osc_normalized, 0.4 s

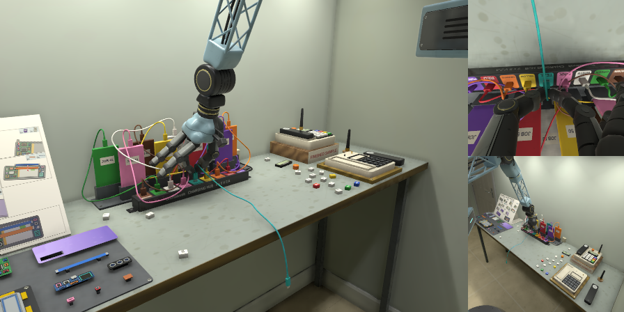R 582 615 903, 25 21 -95, -49 87 6, 1, tips 0 -11 175, 30 124 157, 0 14 178, -30 124 158. Base. Camera -398 589 1231, 95 -9 -29, -9 -100 0

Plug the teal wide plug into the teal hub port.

[-0.001, -0.002, -0.014, 0.009, -0.002, 0.007, 1.00, 0.000, -0.016, 0.002, 0.000, 0.000, 0.000, 0.000, 0.000, 0.000, 0.000, 0.000, 0.000, 0.000, 0.000, 0.000]
